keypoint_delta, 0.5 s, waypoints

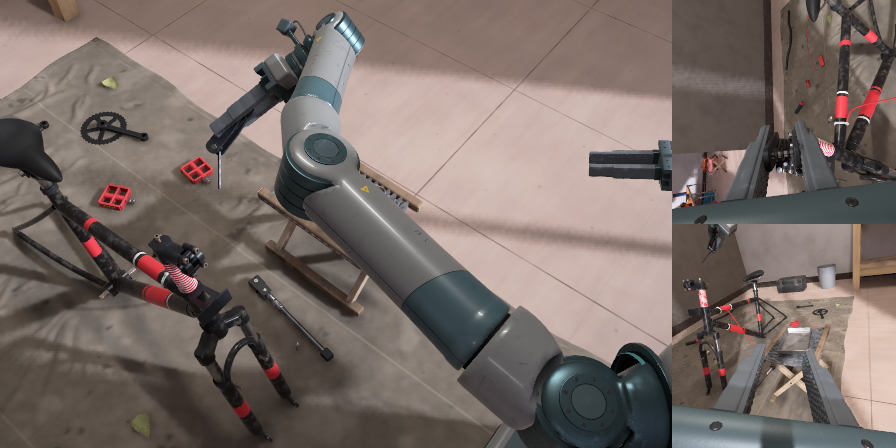R 534 1010 878, -94 26 23, 31 33 89, 45. L -195 857 822, -79 51 -33, 29 80 52, 28. Camera 1596, 1 81 58, 100 -1 0

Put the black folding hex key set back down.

R500500500 L592524547475465516485507568
